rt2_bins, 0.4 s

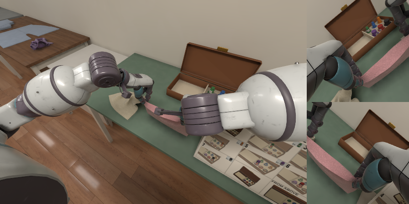R 503 22 202, 6 0 -100, 100 5 6, 0, tips 21 45 155, 24 68 156, 9 56 79. L 541 217 202, 5 -3 -100, -91 41 -6, 0, tips 21 -47 155, 24 -68 156, 9 -55 79. Base. Head 22 49. Camera 182 29 651, 61 25 -76, 38 -93 0

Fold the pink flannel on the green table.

0 129 136 159 128 129 126 255 128 128 128 128 128 128 128 128 128 129 139 159 129 127 131 254 128 128 128 128 128 128 128 128 128 128 128 128 128 128
